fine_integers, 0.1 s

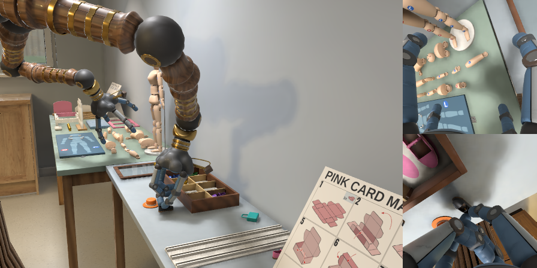R 512 -189 37, -33 -9 -94, -89 -31 34, 0, tips 0 35 114, 10 0 178, 0 -8 139, -10 0 179. L 447 467 180, 52 35 -78, 45 -89 -10, 195, tips 0 110 179, 110 0 179, 0 -110 179, -110 0 179. Base. Camera 278 -1301 500, 30 93 -21, 95 -31 0
51219,-18882,3683,23246,-16582,-3195,0,0,3480,11444,953,0,17839,-31,-782,13903,-1018,5,17865,44747,46695,17995,-26886,-5948,-8983,19540,0,10974,17884,10979,0,17881,-1,-10977,17882,-10983,1,17879,0,0,0

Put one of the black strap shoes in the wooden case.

51410,-18777,5631,23168,-16681,-3217,0,0,3373,12121,365,-2,17484,-10,-1580,12785,-409,4,17502,44752,46701,17995,-26874,-5942,-8989,19540,0,10975,17883,10979,0,17881,-1,-10977,17882,-10984,2,17878,3,-6,2
